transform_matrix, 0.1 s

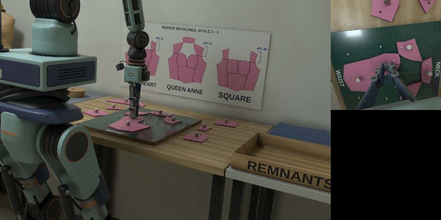R 412 -45 46, 0 0 -100, 99 17 0, 12. Base. Camera -859 -854 417, 86 45 -23, 48 -87 7
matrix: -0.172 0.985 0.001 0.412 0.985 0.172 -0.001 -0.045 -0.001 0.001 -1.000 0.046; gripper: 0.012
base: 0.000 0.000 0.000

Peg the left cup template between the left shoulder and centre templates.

matrix: -0.172 0.985 0.001 0.413 0.985 0.172 -0.001 -0.046 -0.001 0.001 -1.000 0.045; gripper: 0.029
